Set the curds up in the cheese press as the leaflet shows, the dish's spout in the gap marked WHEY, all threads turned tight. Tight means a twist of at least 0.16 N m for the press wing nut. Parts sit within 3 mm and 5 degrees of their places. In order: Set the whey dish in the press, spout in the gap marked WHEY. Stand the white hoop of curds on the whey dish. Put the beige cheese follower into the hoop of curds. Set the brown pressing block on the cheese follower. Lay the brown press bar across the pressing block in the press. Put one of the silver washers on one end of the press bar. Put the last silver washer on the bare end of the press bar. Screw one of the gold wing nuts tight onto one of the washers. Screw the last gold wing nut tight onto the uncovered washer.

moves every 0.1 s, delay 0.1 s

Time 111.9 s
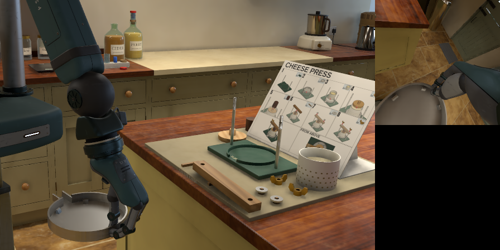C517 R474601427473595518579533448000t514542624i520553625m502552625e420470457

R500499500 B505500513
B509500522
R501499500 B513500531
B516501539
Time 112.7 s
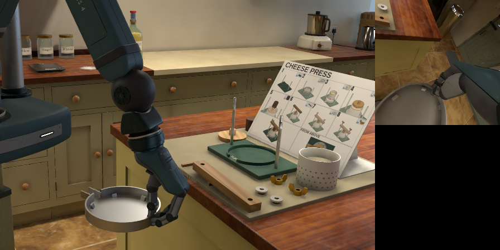C517 R492601439470595513587532463000t514542624i520553625m502552625e432470459

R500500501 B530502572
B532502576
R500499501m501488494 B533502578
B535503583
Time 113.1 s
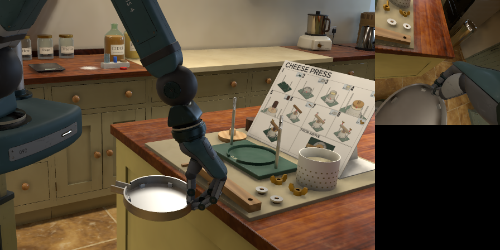C517 R510601457468595507593533482000t514543624i520552625m504553625e447470464

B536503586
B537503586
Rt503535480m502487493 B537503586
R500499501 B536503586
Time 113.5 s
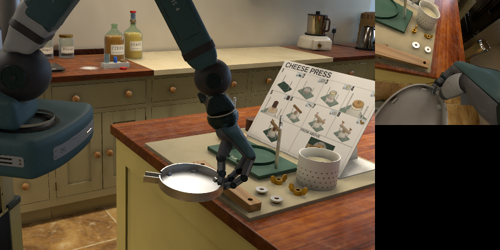C517 R527601483467595499594533505000t513543624i520553625m503553625e463470474

B535503585
Ri499478488m504486492 B535503582
B534503579
R500500500 B532503575
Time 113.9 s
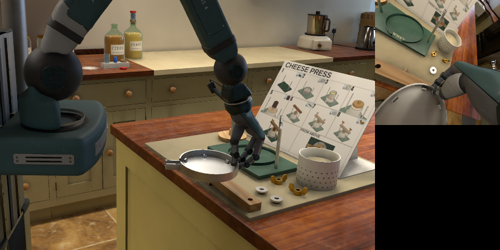C517 R536601512469595491590533528000t514543624i521552625m503553625e476470488

Ri498479489m501487493 B530502570
B527502564
B525502559
B522502553
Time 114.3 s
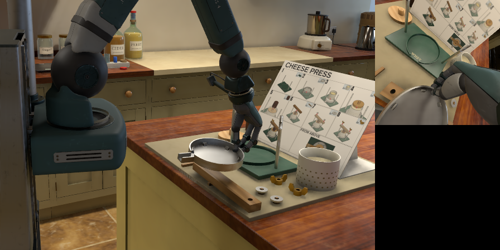C517 R538601537471595485583533545000t513542624i521552624m506554626e485470501

B519502545
R500499499 B516501537
B513501529
Rt504536479i498480489 B509501521
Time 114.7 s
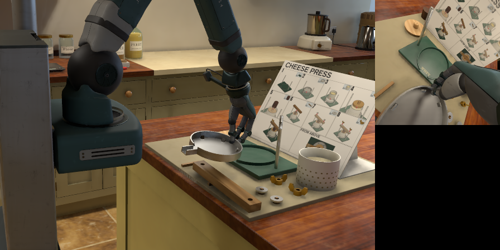C517 R537601552473595481577533555000t513542624i521551624m506554626e489470511

B505501514
R500499499
hold
hold
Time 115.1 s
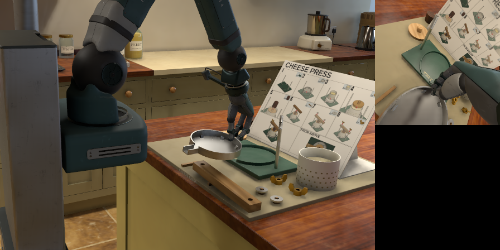C517 R536601555474595480575533557000t513542624i521551624m506554626e490470514

R500499500
hold
Rt506537479i499481490
hold
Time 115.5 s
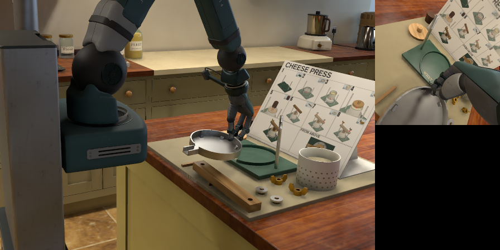C517 R536601555474595480575533558000t513542624i521551624m506554626e490470514

hold
R506500505500501500500 B500500500
R512501511501502500500
R522503519501503500500
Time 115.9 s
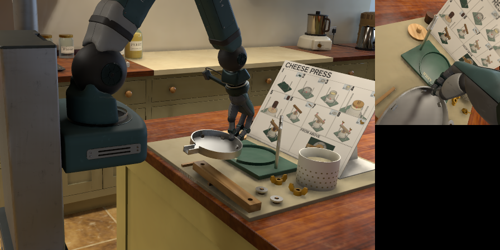C517 R538601557474595481575532557000t513542624i520552624m506554626e490471515

R529504526501503500500
R534505531502503500500
R536505533502504500500t507537479m499485492
R536505533502504499500
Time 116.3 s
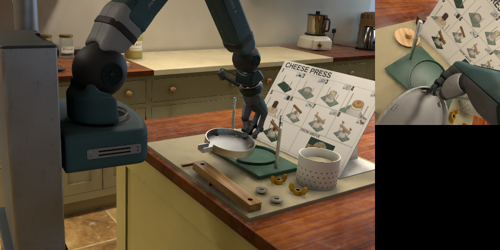C517 R550603568473595485578531555000t513542624i520551624m506554626e497477520

R536506532502503499500
R534508531502503499500
R530511528502503499500t509537478i499483491
R521513519
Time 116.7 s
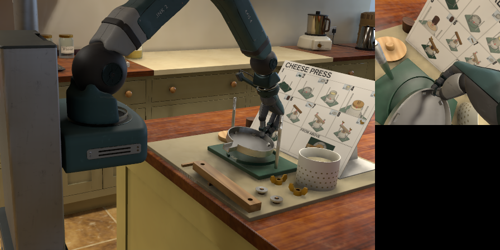C517 R564607581473596489581529552000t512542624i520550624m509554626e505487527

R512513511t510537478m496484491
R505508504
hold
Rt512536479i498484491
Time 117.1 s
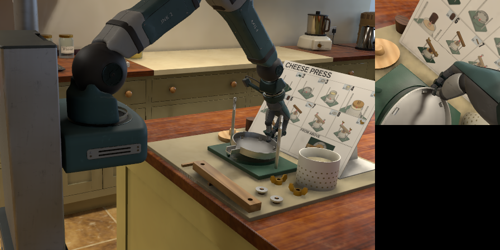C517 R569611586474596490581528551000t512543624i522550624m504554625e510494531

hold
R500499499500500500500i498483491m502486493
hold
R500502500
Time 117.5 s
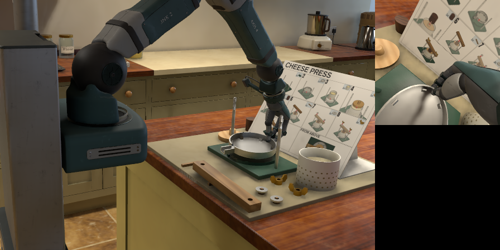C517 R569611585474596490582527551000t513542624i521552624m505554625e510494531

R500507501500498499500m499484491
R500511502500497499500
R500513501
R500510500
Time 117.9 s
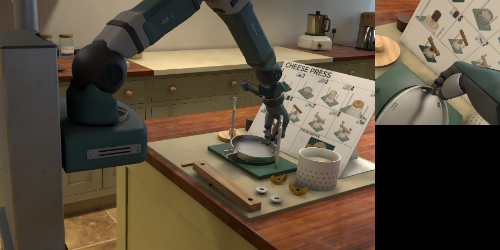C517 R569614586476597490581525553000t514542624i521552624m507554626e510496532

hold
hold
R499494500t510537478m498484491
R499488500
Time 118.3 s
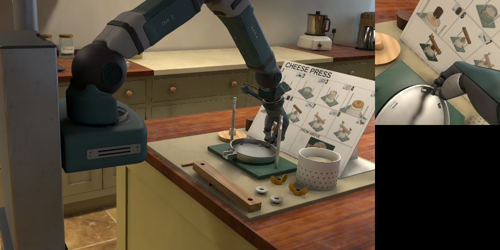C517 R569616586476597490581526553000t514542624i521552624m507554625e511497532

R500489500
R499495500
hold
hold
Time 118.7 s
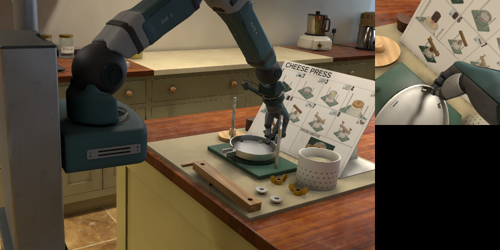C517 R569613586476597490581525553000t514542624i521552624m505553625e510495532

R500502500499498500500
R499505500499497500500
R499507501499497500500t512538478m500485492
R499507501
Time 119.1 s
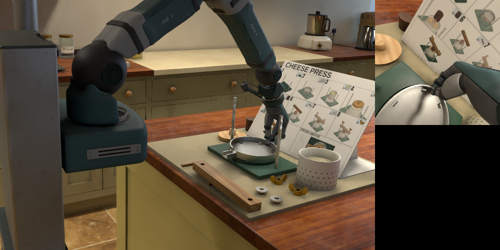C517 R569615586477597488579525555000t514542624i521552624m505553625e510496532

R500504500m500484491
R500501499500500500500m497483489
hold
Rm501488493
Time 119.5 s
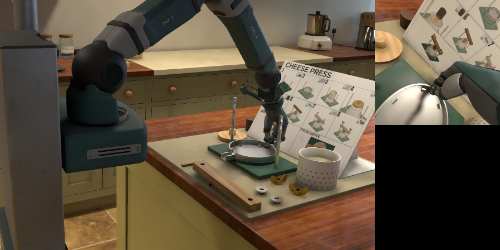C517 R569616586478597488579525556000t516542624i521552624m504552625e511497533

R499500501500500500500t508530485i499486493m501491495
R500499500t503511496i499495498m501497498
R500499500500501500500t500499500i499501500m502501500
R500498500t499497500i498503500m500503500
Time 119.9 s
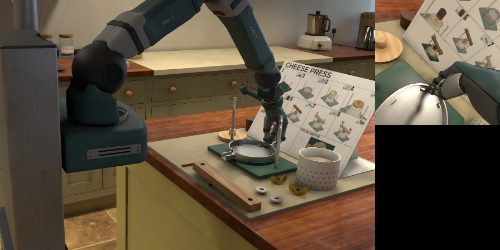C517 R569616586478597488579525556000t517541625i523552624m503553624e511497533

R500496500t499496499i500505500m500505500
R500490500500500499500t499484499i500517500m500515500
R499484500501499498500m501514501
R498479499503497494500t500490500i499509501m501510501
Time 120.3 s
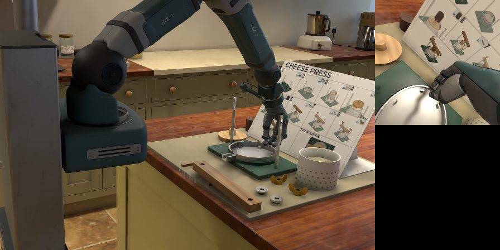C517 R569613586479597489579524556017t515531624i522563625m503563624e510496532

R498476499505496491500m501503501
R498478499506496489500
R498482499507496489500
R499487499505497491500
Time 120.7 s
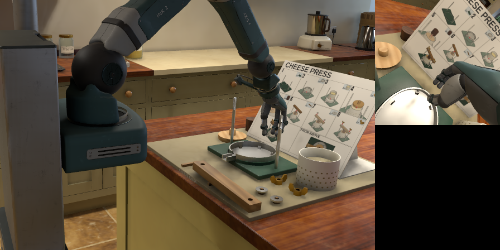C517 R569605586492600495578509562029t515525624i521568625m504569626e505488529

R499491499504498493500
hold
hold
hold
